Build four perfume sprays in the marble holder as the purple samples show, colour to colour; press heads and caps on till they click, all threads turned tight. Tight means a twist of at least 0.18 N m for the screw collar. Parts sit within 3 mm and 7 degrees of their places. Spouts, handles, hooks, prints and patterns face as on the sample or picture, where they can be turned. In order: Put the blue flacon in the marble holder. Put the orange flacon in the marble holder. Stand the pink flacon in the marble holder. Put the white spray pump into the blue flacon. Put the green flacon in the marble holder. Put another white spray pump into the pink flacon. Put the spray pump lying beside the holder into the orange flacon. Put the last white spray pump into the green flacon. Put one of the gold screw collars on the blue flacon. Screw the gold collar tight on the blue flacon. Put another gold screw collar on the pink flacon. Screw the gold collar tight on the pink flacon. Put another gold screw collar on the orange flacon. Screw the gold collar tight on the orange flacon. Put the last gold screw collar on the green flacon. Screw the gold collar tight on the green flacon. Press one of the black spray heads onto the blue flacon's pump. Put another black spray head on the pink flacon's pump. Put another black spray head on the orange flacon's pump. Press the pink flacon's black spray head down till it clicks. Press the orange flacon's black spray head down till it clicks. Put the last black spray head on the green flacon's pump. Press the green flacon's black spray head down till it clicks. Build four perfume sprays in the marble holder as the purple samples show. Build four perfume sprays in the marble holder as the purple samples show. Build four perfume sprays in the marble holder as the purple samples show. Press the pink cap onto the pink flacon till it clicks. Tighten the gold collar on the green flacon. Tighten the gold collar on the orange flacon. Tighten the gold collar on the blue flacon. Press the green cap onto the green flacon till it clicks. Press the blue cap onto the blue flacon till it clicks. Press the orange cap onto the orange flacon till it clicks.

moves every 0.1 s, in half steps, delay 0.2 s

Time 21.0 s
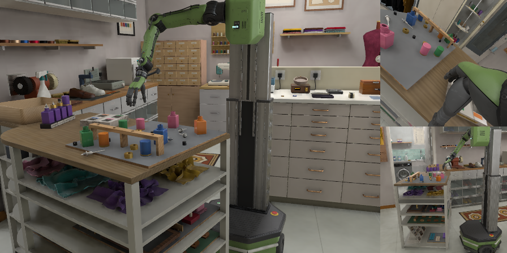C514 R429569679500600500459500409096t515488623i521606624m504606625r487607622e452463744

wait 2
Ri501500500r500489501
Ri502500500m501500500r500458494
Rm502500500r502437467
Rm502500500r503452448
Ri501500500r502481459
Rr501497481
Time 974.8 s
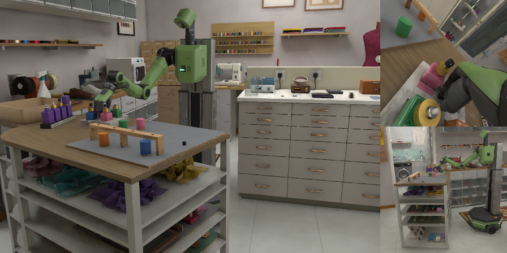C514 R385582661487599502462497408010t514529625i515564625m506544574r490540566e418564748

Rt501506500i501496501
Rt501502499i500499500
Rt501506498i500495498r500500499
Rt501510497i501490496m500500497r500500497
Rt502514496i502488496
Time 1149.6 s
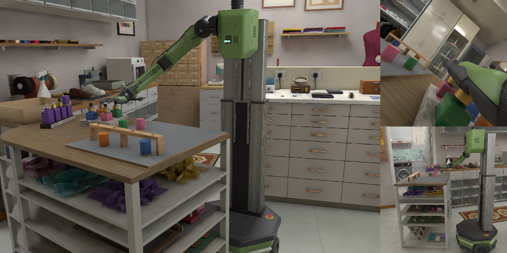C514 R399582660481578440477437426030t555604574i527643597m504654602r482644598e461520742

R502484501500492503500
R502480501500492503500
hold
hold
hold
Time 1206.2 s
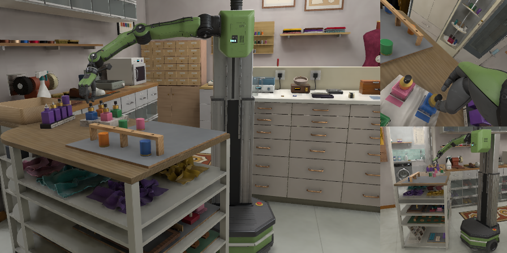C514 R371561658502600500466501406015t515526625i516567626m507544574r490540566e434478704

R503442500e500450497
R502448501e501452498
R503452502e500452500
R503456502e500454500
R504466501e500458503
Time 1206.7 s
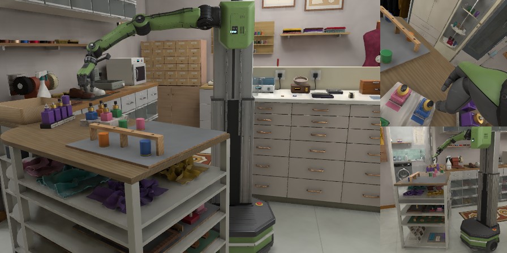C514 R370547658503600500467501406015t515526625i516567626m507544574r490540566e434466704

R503482500e500476503
hold
hold
hold
R500498500
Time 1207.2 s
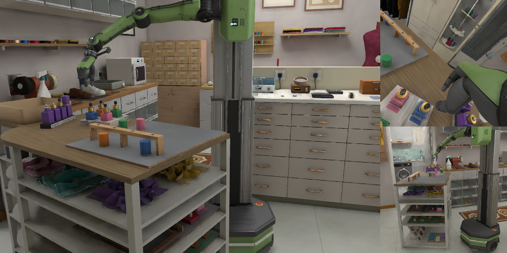C514 R371541658502600500466501406015t515526625i516567626m507544574r490540566e434458704

R502498501
R509502504500494500500
R517508507503486500500
R529516511503478500500
R537520514504472498500
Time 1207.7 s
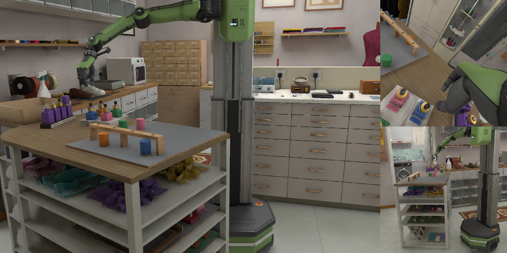C514 R371541658503600500468501405015t515526625i516567626m507544574r490540566e434458704

R543524518502466497500
R546526522502464497500
R547528523500464497500
R547526523498464499500
R546526525498468499500
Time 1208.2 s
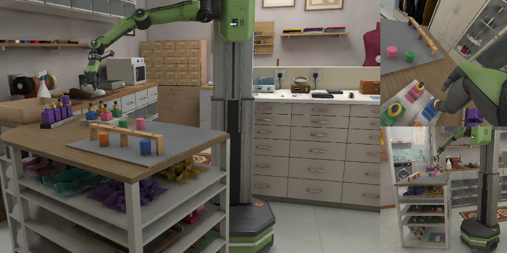C514 R380546663504600503492504400015t515526625i516567626m507544574r490540566e435460707

R544526524498472499500
R543528523496476499500
R537528521496480499500
R532526517497486500500
R525520513497490500500
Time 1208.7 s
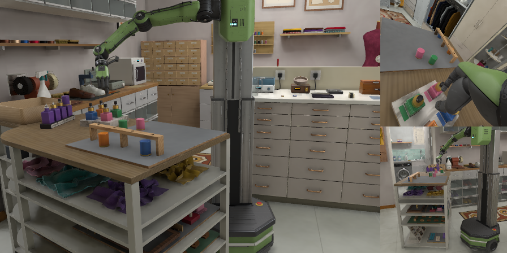C514 R391553668504600502520502402015t515526625i516567626m507544574r490540566e435463711

R514512508497494500500
hold
hold
hold
hold
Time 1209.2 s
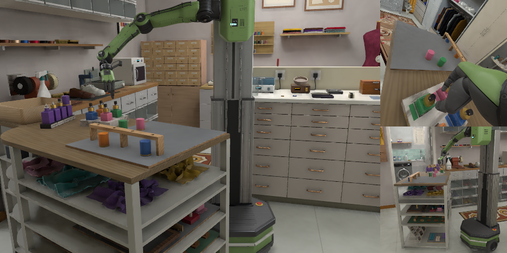C514 R396558671504600500528499404015t515526625i516567626m507544574r490540566e436465714

hold
hold
R501498498
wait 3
R509510504500496503500
R518520505499492504500
R520528507498498506500
R514528505499506504500
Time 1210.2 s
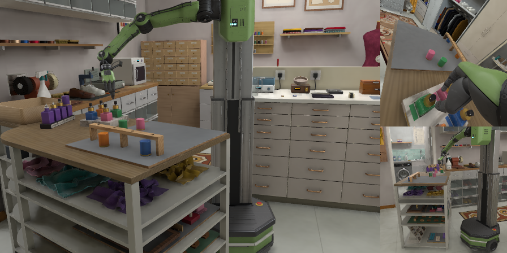C514 R397559671503600501530500404015t515526625i516567626m507544574r490540566e436464714

R508526503500514503500
R503522500500516500500
R498514499500512500500
R500506500
hold
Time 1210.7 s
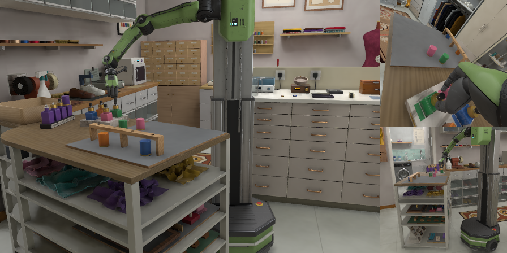C514 R400565672500600500522500402015t515526625i516567626m507544574r490540566e437466717

hold
Rt500507500i500494500
Ri500493500
Rt500507500i500493500
Rt500506500i501493500
Rt500501499i500496499
